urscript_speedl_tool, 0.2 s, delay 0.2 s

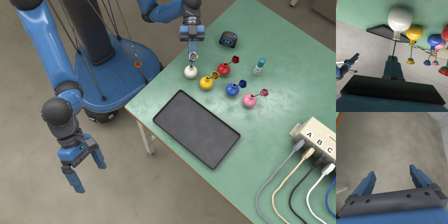R -239 871 134, 28 71 -65, -42 -52 -74, 94. L 83 980 602, 1 31 -95, 100 0 1, 1. Camera 1099, -1 93 36, 100 1 0

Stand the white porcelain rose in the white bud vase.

speedl(in_tool([0.000, 0.000, 0.000, 0.00, 0.00, 0.00]), a=5) # right
rq_move(0) # right
speedl(in_tool([0.032, 0.002, 0.018, -0.01, 0.26, -0.01]), a=5) # left
rq_move(255) # left
